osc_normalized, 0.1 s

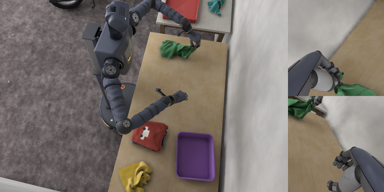R 507 -149 932, 15 19 -97, 62 75 24, 39, tips 15 20 124, 21 74 125, 4 74 125, -13 74 121, -27 76 109. L 551 325 932, 16 -7 -98, -90 41 -18, 0, tips 15 -39 125, 20 -53 126, 4 -52 125, -13 -47 122, -28 -49 109. Base. Camera 469 -887 2382, -13 43 -89, 97 24 -2

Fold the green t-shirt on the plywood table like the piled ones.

[-0.030, 0.135, -0.002, -0.009, 0.012, -0.003, 0.17, 0.000, 0.000, 0.000, 0.000, 0.000, 0.000, 0.000, 0.000, 0.000, 0.000, 0.000, 0.000, 0.000, 0.000, 0.000, 0.000, 0.000, 0.000, 0.000, 0.000, 0.000, 1.00, 0.000, 0.000, 0.000, 0.000, 0.000, 0.000, 0.000, 0.000, 0.000, 0.000, 0.000, 0.000, 0.000, 0.000, 0.000, 0.000, 0.000, 0.000]
